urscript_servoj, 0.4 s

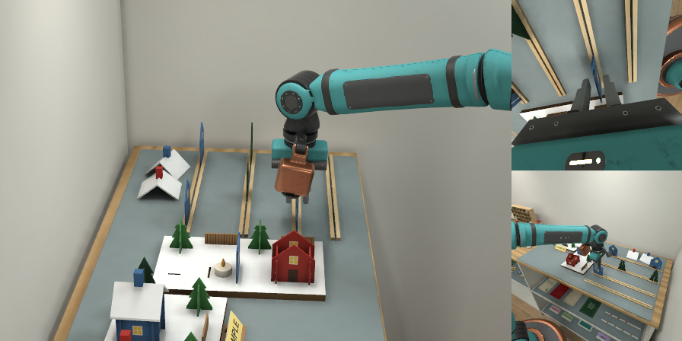R joints 43 -2 108 0 74 -118, 475 -389 80, 0 0 -100, -97 26 0, 24. Base. Camera 916 1109 893, -21 -88 -44, -98 22 2
servoj([0.7548, -0.0314, 1.8853, 0.0000, 1.2849, -2.0603])
rq_move(200)
set_base([0.000, 0.000, 0.0000])

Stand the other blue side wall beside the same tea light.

servoj([0.7549, -0.0313, 1.8923, 0.0003, 1.2776, -2.0606])
